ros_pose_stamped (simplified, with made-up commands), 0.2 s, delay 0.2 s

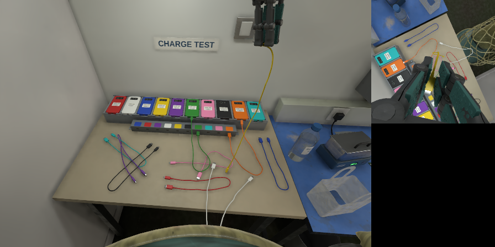R 586 -330 1318, -20 -12 -97, -53 85 0, 14. Base. Camera 130 -16 1495, 70 -14 -70, -19 -98 0
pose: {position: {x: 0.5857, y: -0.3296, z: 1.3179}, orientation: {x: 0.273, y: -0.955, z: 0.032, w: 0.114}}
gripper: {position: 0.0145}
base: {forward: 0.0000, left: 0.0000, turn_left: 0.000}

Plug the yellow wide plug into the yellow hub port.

pose: {position: {x: 0.5972, y: -0.2917, z: 1.3901}, orientation: {x: 0.370, y: -0.918, z: 0.052, w: 0.129}}
gripper: {position: 0.0000}
base: {forward: 0.0002, left: 0.0000, turn_left: 0.000}
